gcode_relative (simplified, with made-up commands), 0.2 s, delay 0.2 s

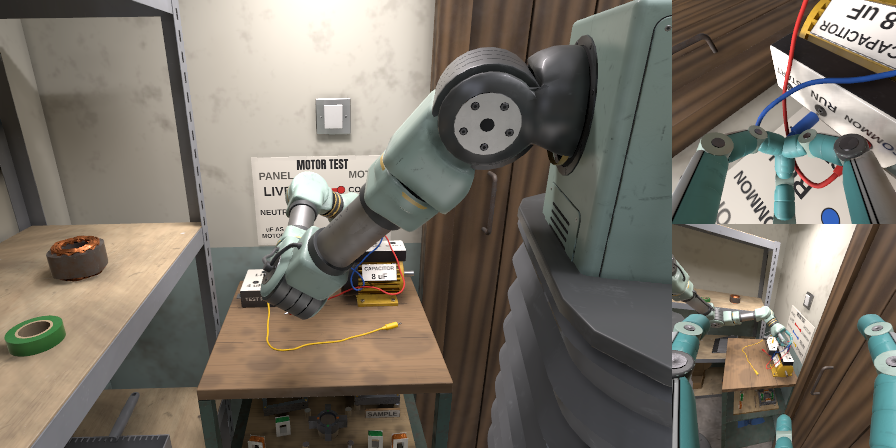R 449 -157 519, 3 100 -9, 95 -6 -29, 142, tips 0 -82 147, 71 41 147, -71 41 147. L 561 410 191, 72 -48 -50, -41 29 -86, 0, tips 0 4 134, 7 -3 135, -7 -3 135. Base. Camera -415 251 558, 91 24 -35, 25 -97 -2

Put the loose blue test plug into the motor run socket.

T2 G91 G1 X0.2 Y0.0 Z-1.4 A3.7 B5.7 C0.0 S33.3
